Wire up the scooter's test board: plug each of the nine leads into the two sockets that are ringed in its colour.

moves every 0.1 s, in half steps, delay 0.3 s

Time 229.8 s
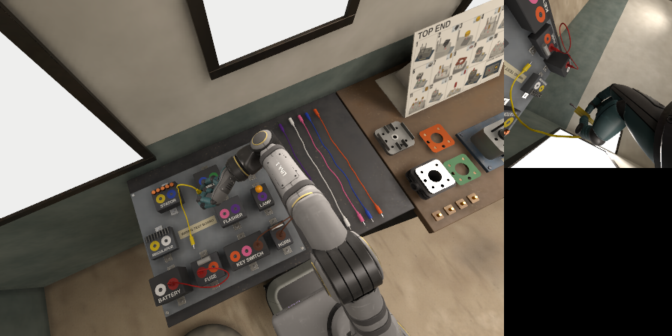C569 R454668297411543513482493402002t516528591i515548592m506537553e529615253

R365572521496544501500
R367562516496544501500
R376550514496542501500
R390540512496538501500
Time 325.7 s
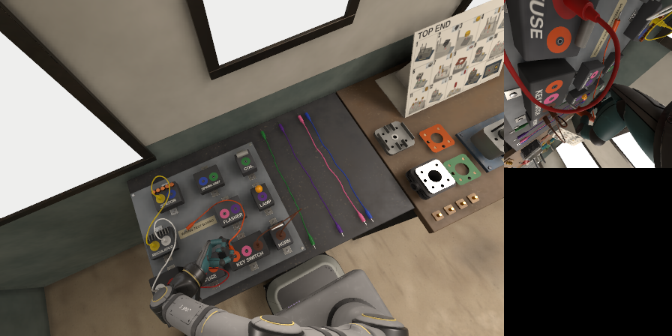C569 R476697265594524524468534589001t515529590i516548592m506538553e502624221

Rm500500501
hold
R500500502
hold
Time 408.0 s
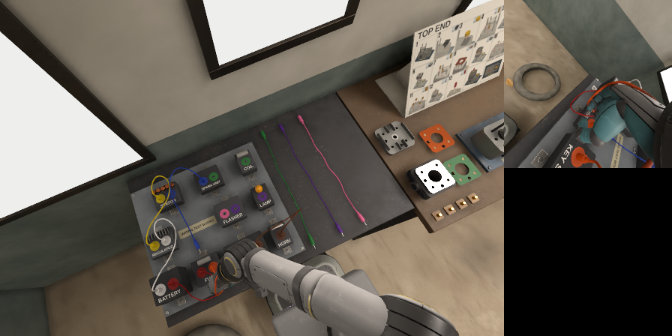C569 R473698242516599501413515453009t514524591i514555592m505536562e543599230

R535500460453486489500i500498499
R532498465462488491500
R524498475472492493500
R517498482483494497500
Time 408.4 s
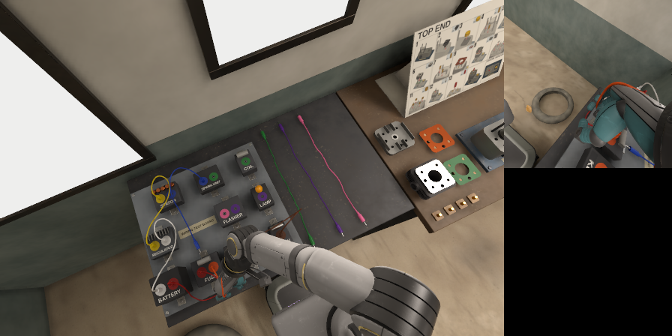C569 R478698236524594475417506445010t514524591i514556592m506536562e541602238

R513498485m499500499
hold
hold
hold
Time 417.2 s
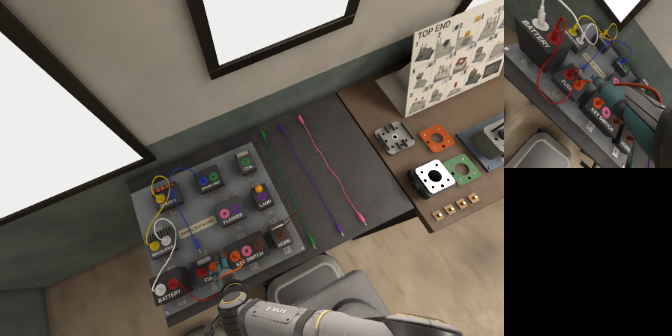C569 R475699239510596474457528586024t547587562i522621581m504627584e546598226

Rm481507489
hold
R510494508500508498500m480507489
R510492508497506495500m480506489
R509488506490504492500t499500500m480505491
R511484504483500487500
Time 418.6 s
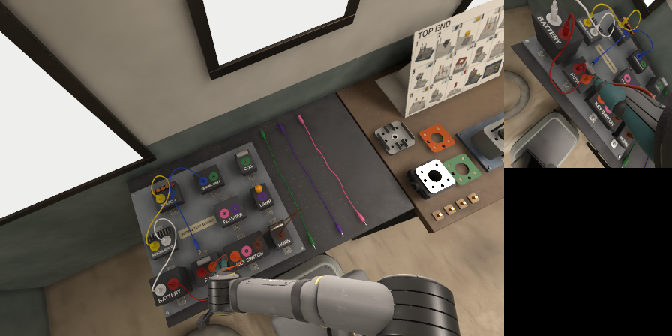C569 R477694238527585456456552573026t542588562i523621581m498633580e547601237

R505488503476484480500t504500500i500501498
R503488504476482480500t503500500i500501498m497498501
R502488502478482480500t501500500m498498503
R503488504480484482500i499500500m504497505
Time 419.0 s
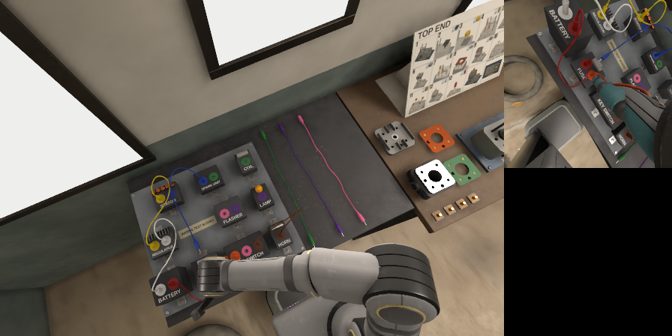C569 R478692238540575448456566561027t544588562i523621581m494633579e545605247

R502490502483486487500m506497506
R502494502488490490500m509497505
Ri500499501m507499502
R500498500m506500500
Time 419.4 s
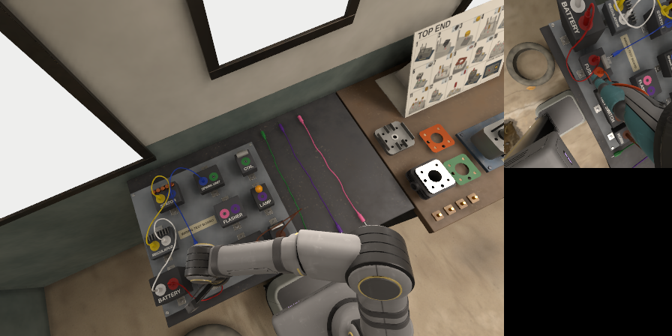C569 R479690238553564444458577548026t548587562i523621580m494631582e541610253

Rm503500500
Rt498501500m502500500
hold
hold
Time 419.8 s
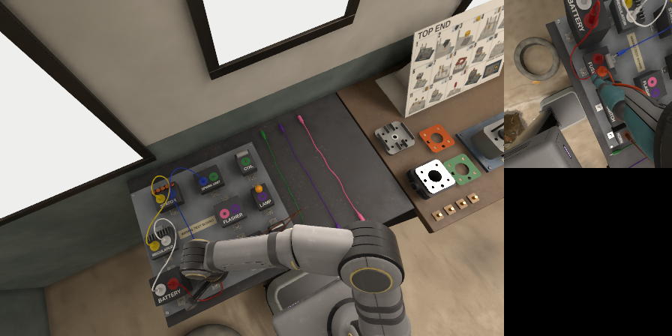C569 R479689238557560443459580544025t548587562i522620581m503629585e539613256

hold
R500498502
R500494502t497501500
R498490502
R496486503
R497484505
R497484505
R497484505
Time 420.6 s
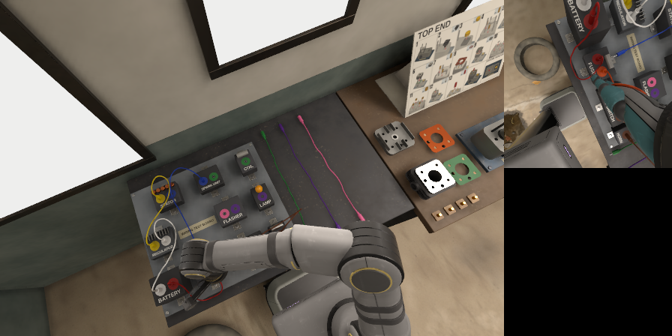C569 R478688238557560443459580544024t546588562i522620581m504629586e539613255

R495486503
R495486503
R497484505t500500501
R497484505e501504506
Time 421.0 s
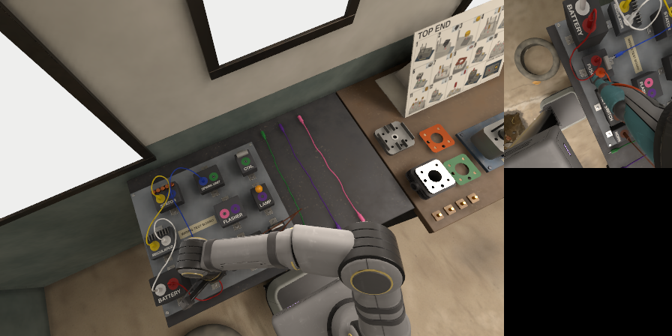C569 R478686238556560443459580544024t545588562i522620581m504629586e539612255

R497484505e501504506
R497486505e499504504
R497486505t499501500
R495486503498500500500
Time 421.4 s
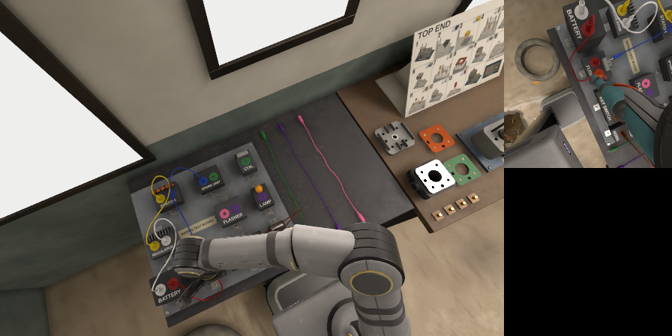C569 R477684239557560443459580544025t547587563i522620581m504629586e539612255

R495486503
R496488503t498501499
R498490502
R500494502
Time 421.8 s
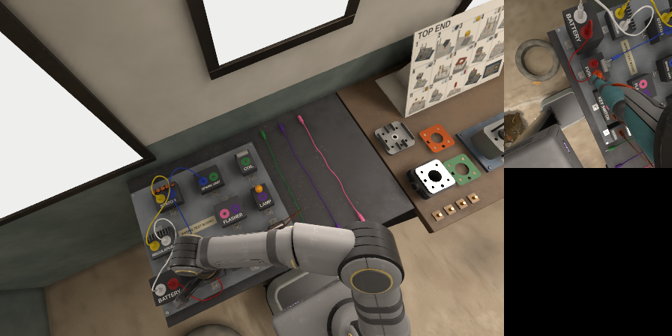C569 R476682239556560443459580544025t547587563i522620581m504629586e538613255

hold
hold
Rt501500500
R500494502
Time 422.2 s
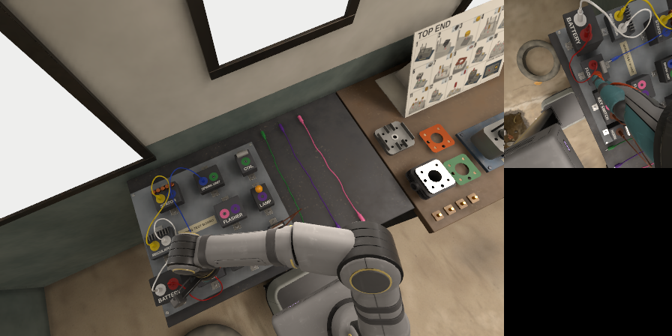C569 R475680239557559443459580543024t545588562i522620581m504629586e538613255

R500488502
R500484502
R502484502
R502484502
R502484502
R502482502t498500501
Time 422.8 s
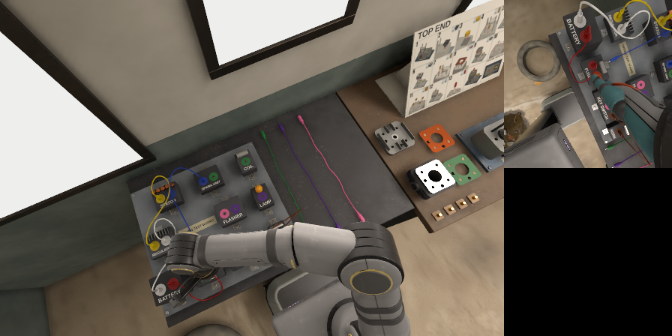C569 R475679240556560443459580543025t548587562i522620581m504629586e538612255

R502482502m498499501
R502482502
R502482502t499500500m495498502
R502500502500500500500m494498502
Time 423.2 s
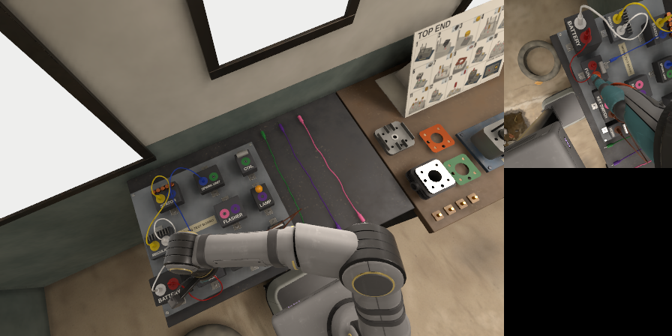C569 R475676240557559443459581543025t547587562i522620581m506630585e539612254

Rm493498502
Rt501500500m494498502
Rm495499501
Rm496499501
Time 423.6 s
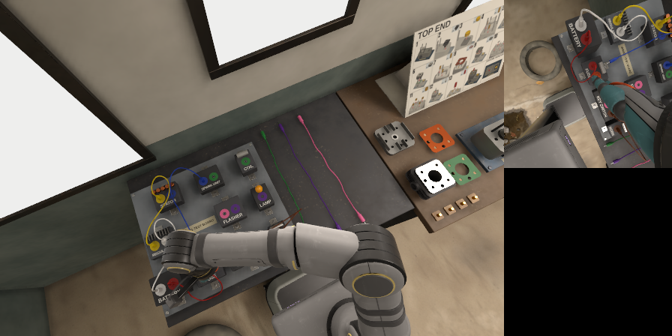C569 R475675240557559442459581542025t545587563i522620581m506629585e539612254

hold
R502498502504502501500t500500499m498499501
R500498500
R497498496
R493500493m498500501
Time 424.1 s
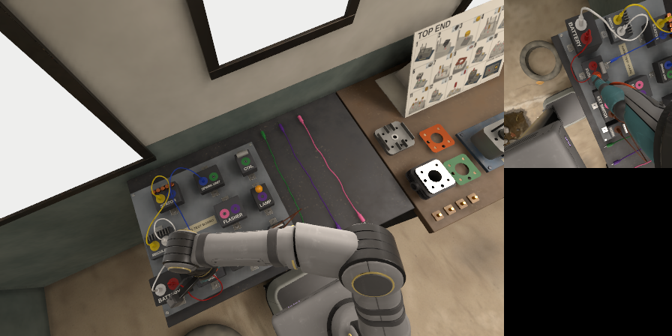C569 R475676240557559442459581542025t547587563i522620581m502628586e538612254

R490500492i501500500
R490500492500500500500m499500500
R490500492m500500499
R490500492
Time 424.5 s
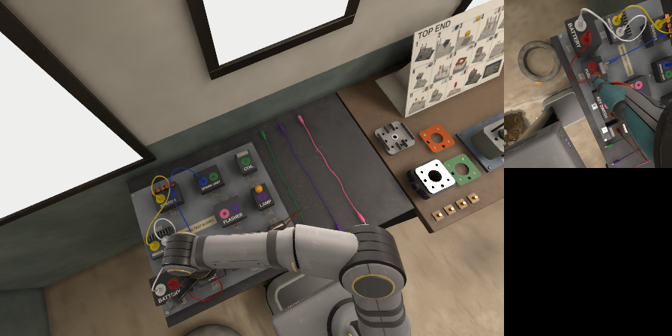C569 R475676239556560443459580543025t547587562i522620581m502628586e538612254

R490500490m500499500
R490500490i499500500m501500499
R490500490m501503495
R490500492m501504495
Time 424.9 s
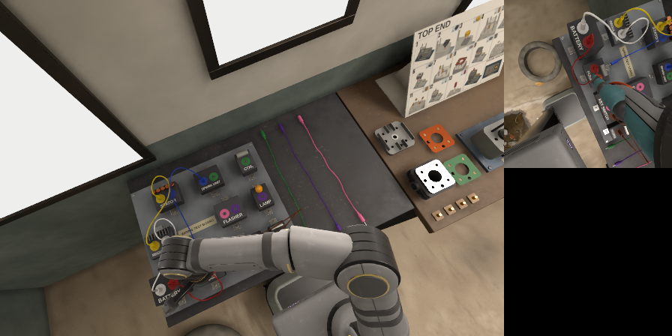C569 R473676237557559443459580543024t547587562i523620581m502627589e536612254

R490500492m501504495
R490500492
R489498496
R488498500m500499500
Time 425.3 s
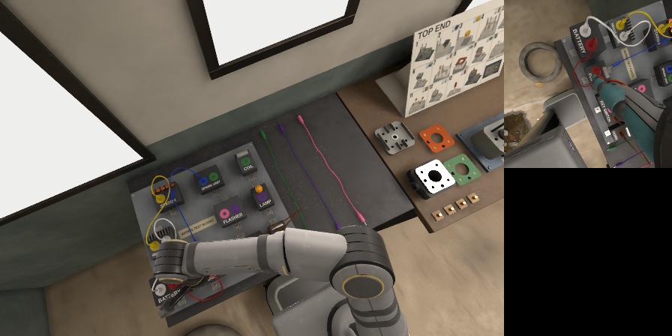C569 R471676236557560443459580543023t547587562i522620581m503626589e535613254

R486496503m500503496
R487496505m500503496
R487494507
R489494508
